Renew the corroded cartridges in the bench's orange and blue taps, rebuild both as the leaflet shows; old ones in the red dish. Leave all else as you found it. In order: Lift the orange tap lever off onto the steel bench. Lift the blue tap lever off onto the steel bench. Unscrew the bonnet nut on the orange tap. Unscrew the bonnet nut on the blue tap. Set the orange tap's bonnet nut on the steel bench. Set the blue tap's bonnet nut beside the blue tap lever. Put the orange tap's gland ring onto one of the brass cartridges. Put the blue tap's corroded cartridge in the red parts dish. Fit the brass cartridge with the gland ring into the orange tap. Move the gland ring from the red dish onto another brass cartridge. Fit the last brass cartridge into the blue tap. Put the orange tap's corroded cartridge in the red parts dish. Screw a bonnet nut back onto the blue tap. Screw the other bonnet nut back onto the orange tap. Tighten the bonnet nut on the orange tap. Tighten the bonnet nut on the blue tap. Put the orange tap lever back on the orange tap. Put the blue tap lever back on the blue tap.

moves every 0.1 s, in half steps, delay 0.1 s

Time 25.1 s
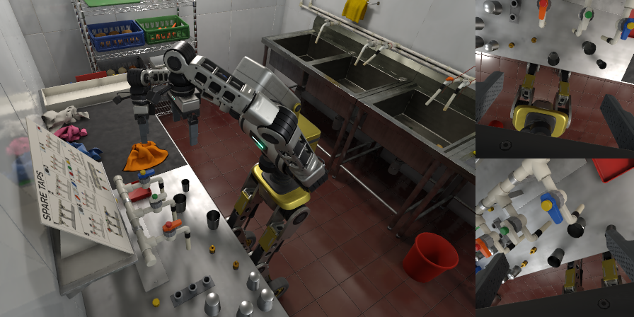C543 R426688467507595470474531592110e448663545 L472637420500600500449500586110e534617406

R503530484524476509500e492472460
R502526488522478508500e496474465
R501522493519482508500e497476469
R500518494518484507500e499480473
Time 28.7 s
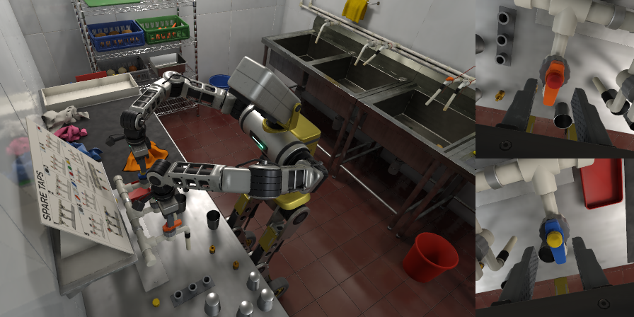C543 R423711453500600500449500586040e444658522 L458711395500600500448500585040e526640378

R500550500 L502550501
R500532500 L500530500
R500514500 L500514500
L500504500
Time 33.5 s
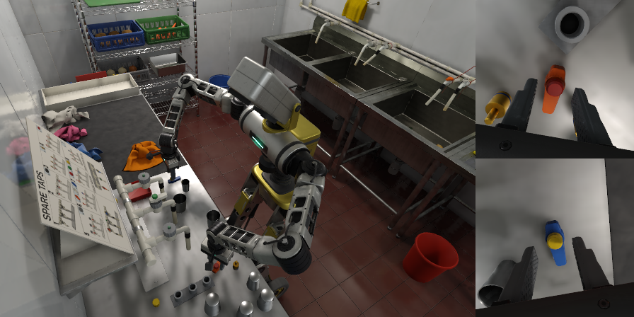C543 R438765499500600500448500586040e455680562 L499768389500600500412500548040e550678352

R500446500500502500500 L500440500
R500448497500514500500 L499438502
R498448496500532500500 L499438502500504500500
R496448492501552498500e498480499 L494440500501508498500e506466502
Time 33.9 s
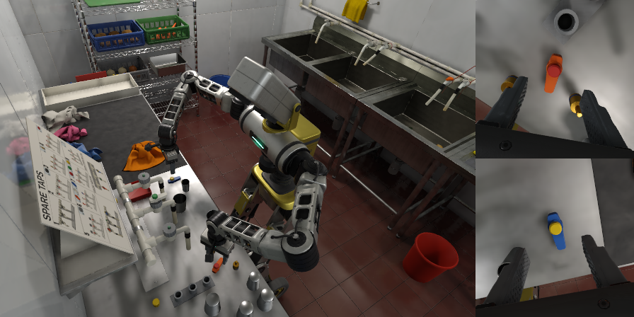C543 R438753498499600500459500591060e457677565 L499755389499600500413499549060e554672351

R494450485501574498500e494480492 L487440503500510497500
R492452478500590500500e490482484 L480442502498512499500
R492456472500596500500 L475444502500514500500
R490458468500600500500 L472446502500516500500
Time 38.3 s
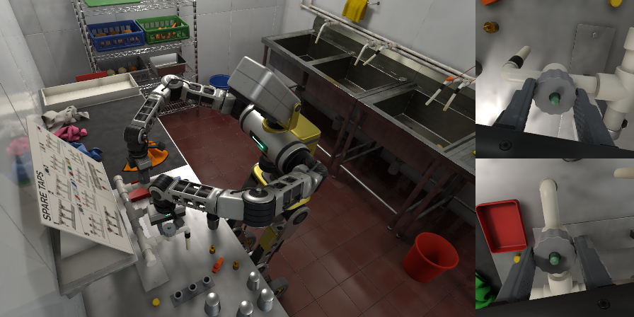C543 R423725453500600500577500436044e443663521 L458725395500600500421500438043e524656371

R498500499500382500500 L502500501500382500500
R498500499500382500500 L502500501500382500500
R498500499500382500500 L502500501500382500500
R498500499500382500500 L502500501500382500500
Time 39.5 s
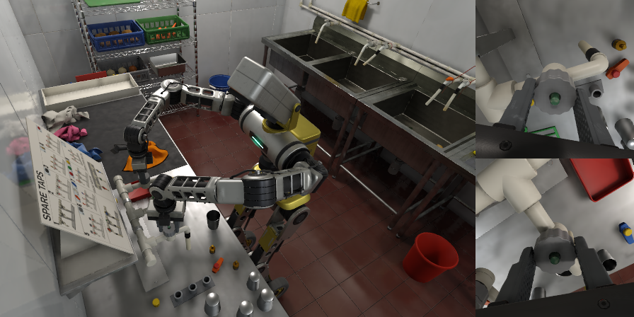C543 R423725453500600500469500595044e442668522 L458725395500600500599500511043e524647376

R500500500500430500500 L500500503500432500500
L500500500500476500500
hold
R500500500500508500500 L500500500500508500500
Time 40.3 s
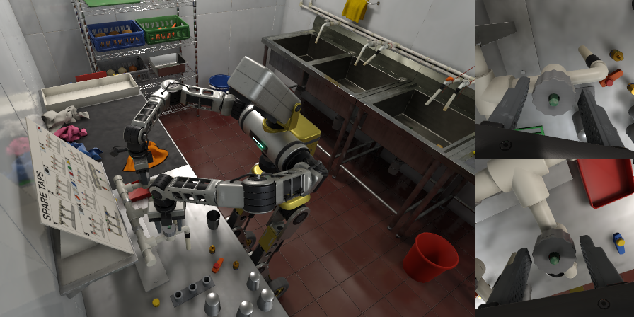C543 R423725453500600500485500599056e442668522 L458725395500600500600500493056e524650374

R500500500500620500500 L500500500500618500500
R500500500500620500500 L500500500500618500500
R500500500500618500500 L498500499500618500500
R500500500500618500500e503486500 L500502500500618500500
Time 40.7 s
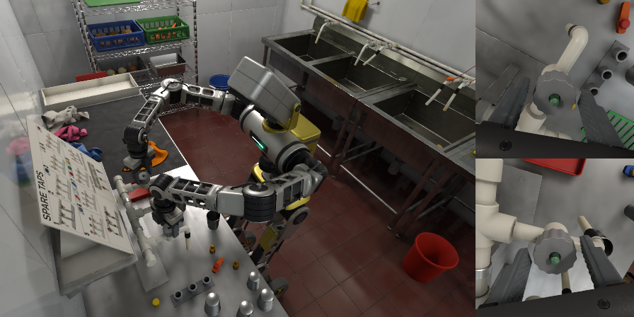C543 R423725453500600500569500573056e442666522 L458725395500600500557500418056e524655371

R500500500500618500500 L500500500500618500500
R500500500500618500500 L500500500500618500500e501510496
R500500500499618502500 L500500500500618500500
R500500500499618502500 L500500500500618500500
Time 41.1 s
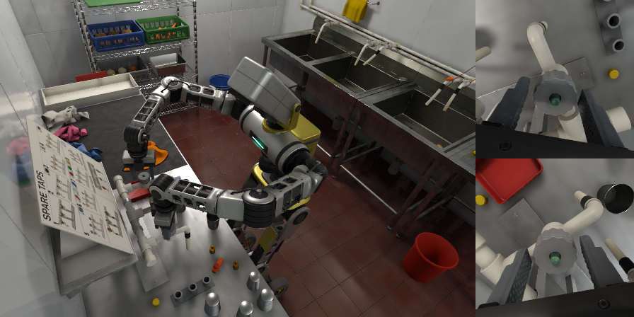C543 R423725453500600500600500503056e443664522 L458725395500600500482500402056e524657370

R500500500500618500500 L500500500500618500500
R500500500500618500500 L500500500500618500500
R500500500500618500500e503486497 L500502500500618500500e497510497
R500500500500618500500 L500500500500618500500
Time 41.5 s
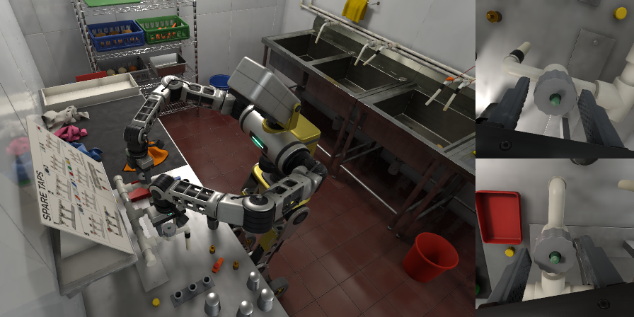C543 R423725453500600500565500424056e443663522 L458725395500600500412500453056e525661369

R500498500500620500500 L500500500500618500500
R501500498500620500500 L500500500501620498500
R501500498500618500500 L500500500500618500500
R500500500500618500500e503486497 L500500500500618500500e500506500
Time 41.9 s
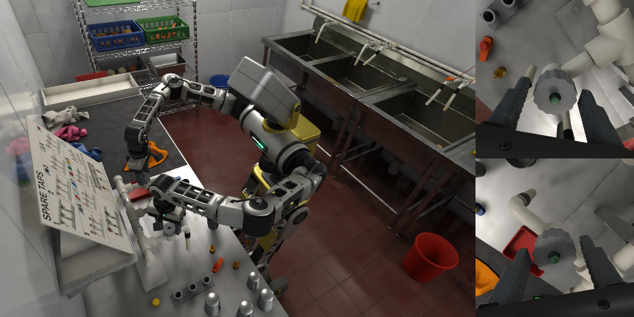C543 R423725452500600500480500402056e443661521 L458725395500600500408500540056e524663368

R500500500500618500500 L500500500500618500500
R500500500500610500500 L500500500500610500500
R500500500500568500500 L500500500500570500500
R500500500500524500500
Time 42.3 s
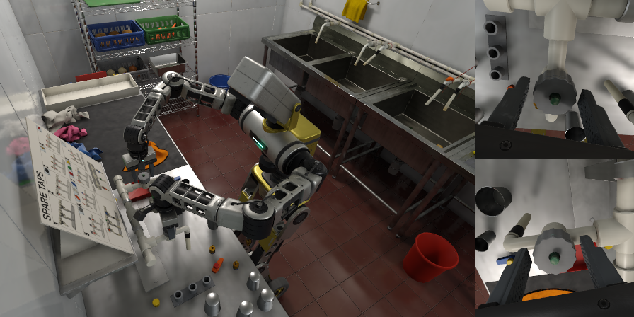C543 R423725452500600500413500451056e444658520 L458725395500600500470500595056e524666367

hold
hold
R500500500500498500460 L500500500500500500460
R500500500500500500460 L500500500500500500460
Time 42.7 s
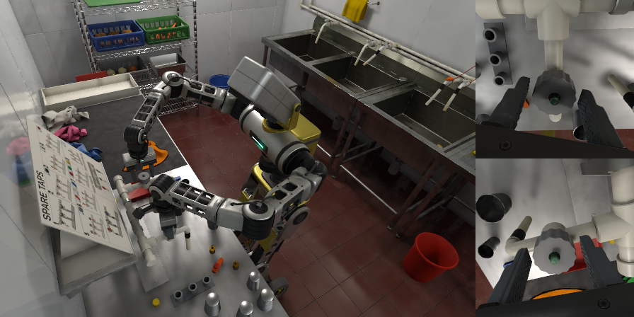C543 R423725452500600500412500452056e444658520 L458725395500600500471500596055e524666368

R500500500500500500460 L500500500500500500460
R499500502500500500490 L500500500500500500490
R499500502500492500490 L500500500500492500490
R500500500500450500490 L500500500500450500490
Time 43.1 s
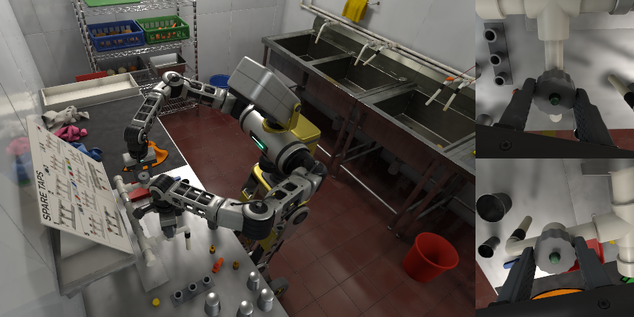C543 R423725453500600500413500451043e444658520 L458725395500600500471500596043e524666368

R500500500500406500500 L500500500500406500500
R499500502500386500500e499506502 L500500500500386500500e500486503
R499500502500382500500 L500500500500382500500
R498500499500382500500 L500500500500380500500
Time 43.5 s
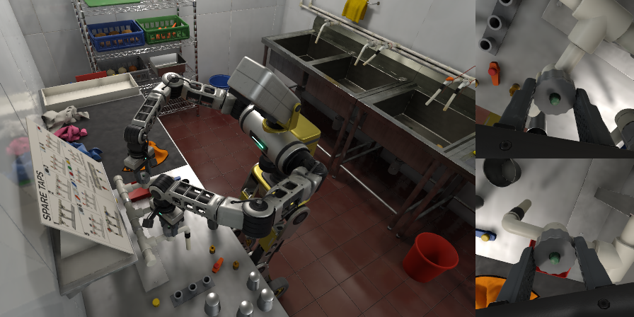C543 R423725453500600500475500403043e443660521 L458725395500600500411500545043e524663368

R498500499500382500500 L500500500500380500500
R498500499500380500500 L500500500500382500500
R498500499500380500500 L502500501500382500500e502482504
R498500499500382500500 L502500501500382500500
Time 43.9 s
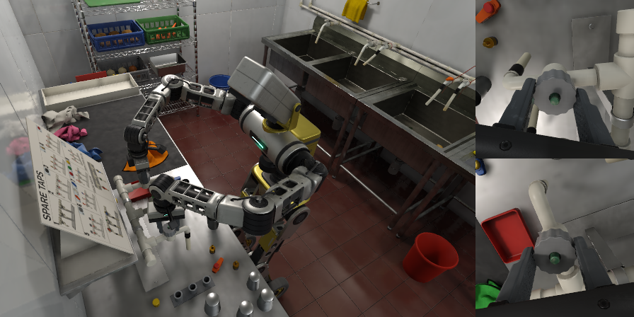C543 R423725453500600500551500414043e443662522 L458725395500600500405500468043e524662368

R498500499500382500500e498506499 L502500501500382500500
R498500499500382500500 L502500501500382500500
R498500499500382500500 L502500501500382500500
R498500499500382500500 L502500501500382500500
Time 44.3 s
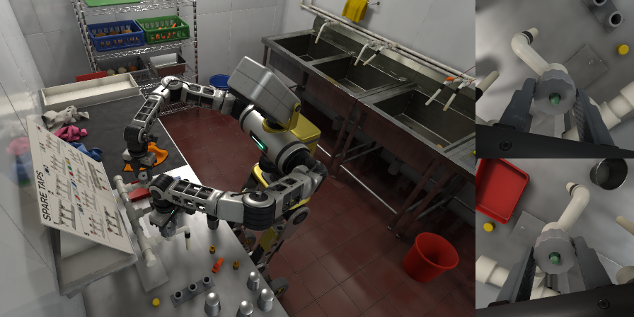C543 R423725453500600500599500486043e443664522 L458724395500600500466500406043e524659370

R498500499500380500500e500504500 L502500501500382500500e501478508
R498500499500380500500 L502500501500380500500
R500500497500382500500 L502500501500380500500
R501500498500382500500 L502500501500382500500
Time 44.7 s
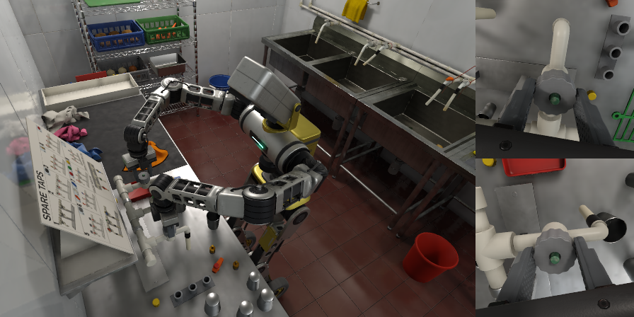C543 R423725453500600500572500569043e442666522 L458724395500600500553500415043e524655371

R501500498500382500500 L502500501500382500500
R500500500500382500500e500502503 L502502501500382500500
R500500500500380500500 L502502501500382500500
R500502500500380500500 L502502501500382500500e497476516
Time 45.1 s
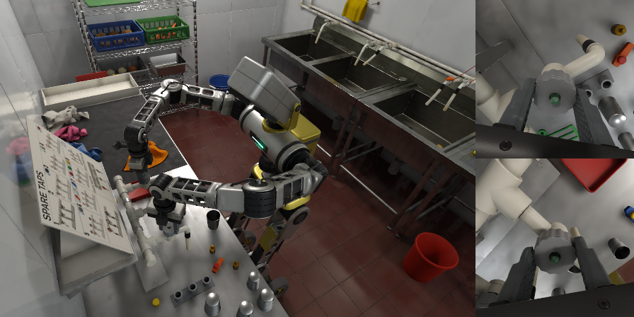C543 R423724453500600500480500598043e442667522 L458724395500600500600500500043e524651374

R500502500500390500513 L502502501500390500513
R500502500500432500500 L502502501500432500500
R500500500500476500500 L500500500500476500500
hold
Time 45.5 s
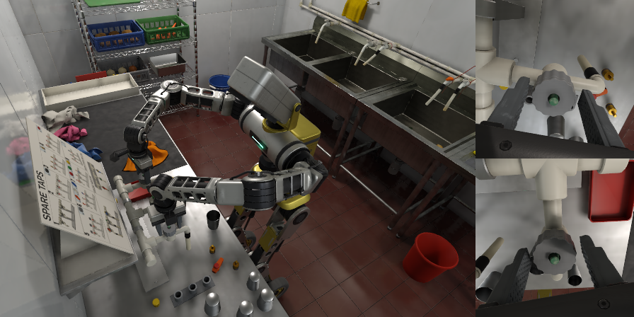C543 R423725453500600500433500574056e442668522 L458725395500600500587500550056e524648376

R501500498500508500500 L500500500500508500500
R501500498500550500500 L500500500500550500500
R500500500500596500500 L500500500500596500500
R500500500500614500500e502490501 L500500500500614500500
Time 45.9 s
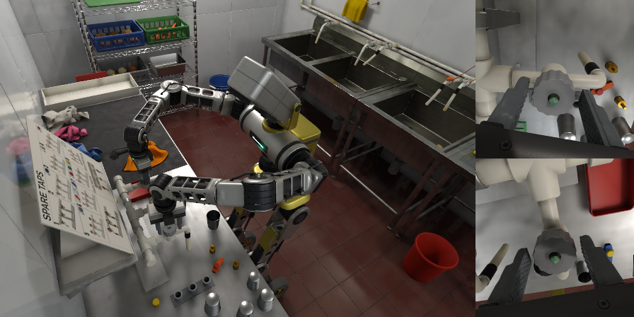C543 R423725453500600500464500593056e442668522 L458724395500600500599500516056e524650374

R498500499500618500500 L500502500500618500500
R500498500500618500500 L500500500500618500500
R500500500500618500500 L500500500500618500500
R500500500500618500500e503488503 L500500500500618500500
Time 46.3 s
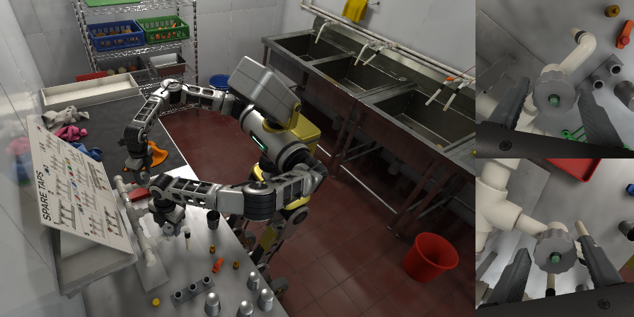C543 R423725453500600500540500592056e442667522 L458724395500600500581500442056e524653372

R500500500500620500500 L500500500500618500500
R500500500500620500500 L500500500500618500500e502510494
R500500500500618500500 L500500500500618500500
R500500500500618500500 L499500502500620500500
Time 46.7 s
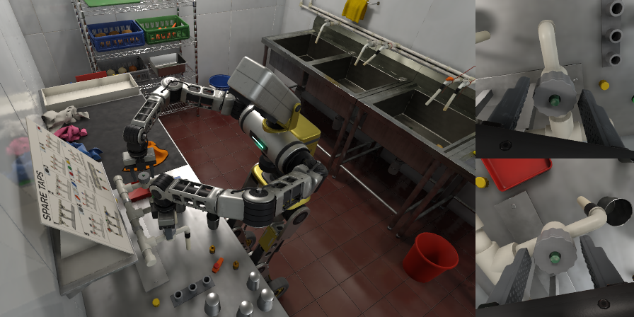C543 R423725453500600500599500514056e442665522 L458724395500600499494499400056e524657370

R500500500500618500500 L500502500500620500500
R500500500500618500500 L498500499500618500500
R500500500500618500500e503486500 L500500500501618498500
R500500500500618500500 L500500500501618498500
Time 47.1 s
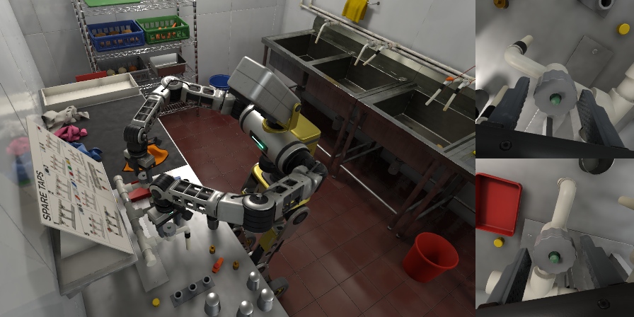C543 R423725452500600500580499440056e443664522 L458724395500600500424500435056e525660369

R500500500502618501500 L500500500500618500500e503506497
R500500500500618500500 L500500500500618500500
R500500500500618500500 L500500500500618500500
R500500500500618500500 L500500500500618500500
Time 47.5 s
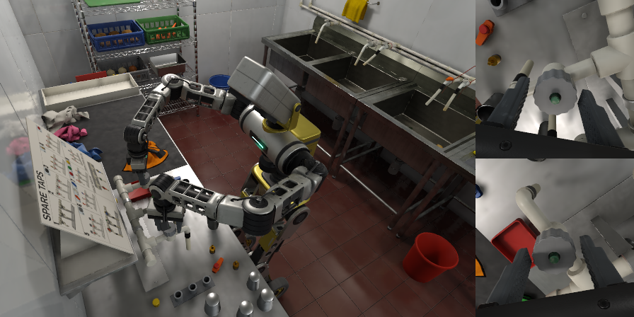C543 R423725453500600500503500400056e443661521 L458724395500600500402500518056e524662368

R500500500500618500500e504484495 L500500500500618500500
R500500500500618500500 L500500500500618500500
R500498500500610500500 L500500500500610500500
R500500500500570500500 L500502500500568500500
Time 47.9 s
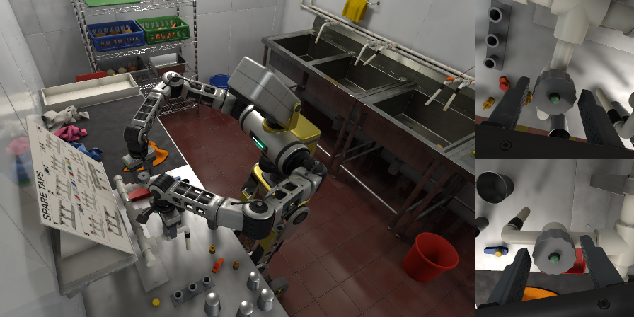C543 R423724452500600500418500443056e444658521 L458724395500600500461500592056e525666367

L500500500500524500500
R500500500
hold
R500500500500500500460 L500500500500500500460
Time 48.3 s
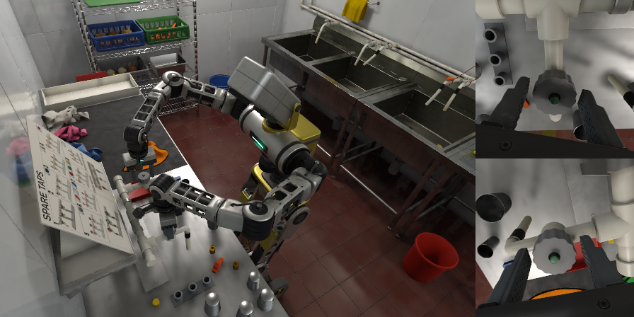C543 R423725453500600500412500452056e444658521 L458724395500600500471500596056e525666367

R500500500500500500460 L500500500500500500460e497492503
R500500500500500500460 L499500502500500500460
R500500500500500500490 L499500502500500500490
R500500500500492500490 L500500500500492500490
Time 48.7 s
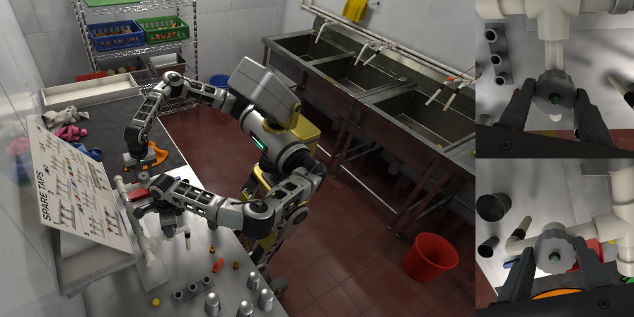C543 R423725453500600500412500452043e444658520 L458724395500600500471500596044e524665368

R500500500500450500490 L500500500500450500490
R500500500500406500500 L500500500500404500500
R500500500500386500500 L500500500500386500500
R500500500500382500500e499506502 L500500500500382500500
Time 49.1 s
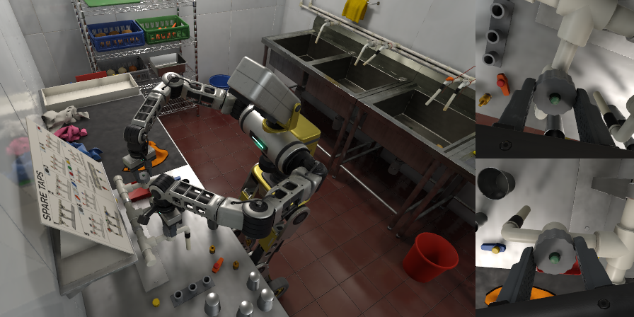C543 R423725453500600500444500417043e444659521 L458724395500600500430500571044e524665368

R500498500500382500500 L500500500500382500500
R498498499500382500500 L500500500500382500500e499484504
R498498499500380500500 L500500500500380500500
R498498499500380500500 L500500500500380500500
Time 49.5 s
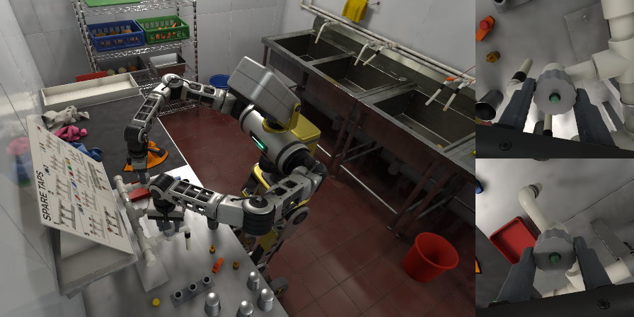C543 R423724453500600500541500409043e443662521 L458724395500600500402500478044e524662369

R498498499500382500500 L500500500500382500500
R498498499500382500500 L502500501500382500500
R498498499500382500500 L502500501500382500500e502478507
R498498499500382500500 L502500501500382500500
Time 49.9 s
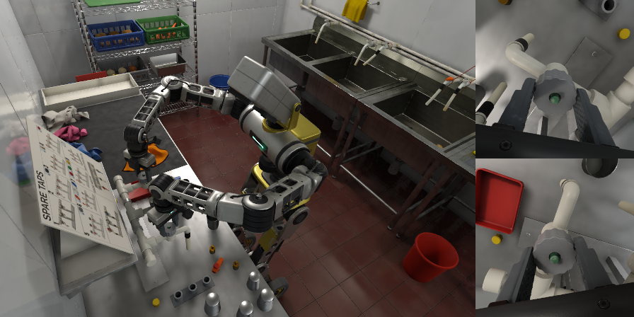C543 R423724453500600500594500465043e443664522 L457724395500600500446500416044e524660369

R498498499500382500500e500502500 L502500501500382500500
R498498499500382500500 L502500501500382500500
R500498500500382500500 L502500501500382500500
R500498500500382500500 L502500501500382500500
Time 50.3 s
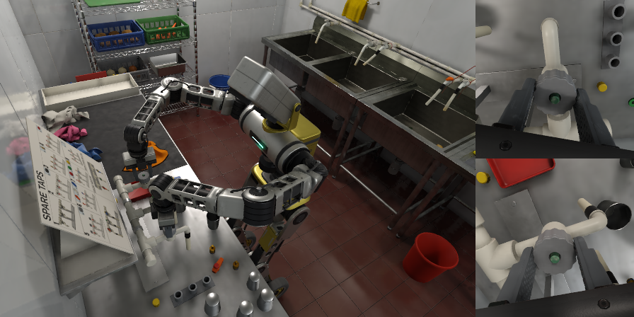C543 R423724453500600500580500560043e442666522 L457724395500600500543500410044e524655371

R500498500500380500500 L502500501500382500500
R500498500500380500500e500502500 L502500501500382500500
R500498500500382500500 L502500501498380499500
R500498500500382500500 L502500501500380500500e497476516
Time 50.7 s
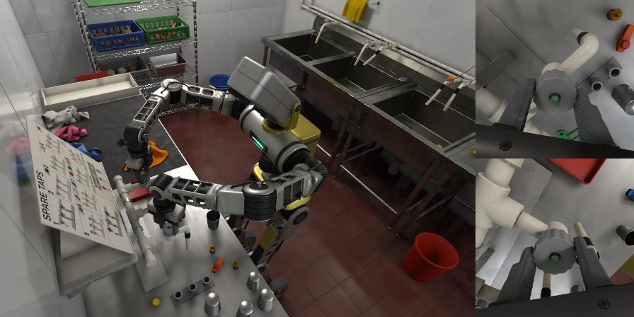C543 R423724453500600500502500600043e442667522 L458724395500600500597500478044e524652373

R500498500500382500500 L502500501500382500500
R500498500500390500513 L502500501500390500512
R500498500500430500500 L500500503500432500500
L500498500500476500500
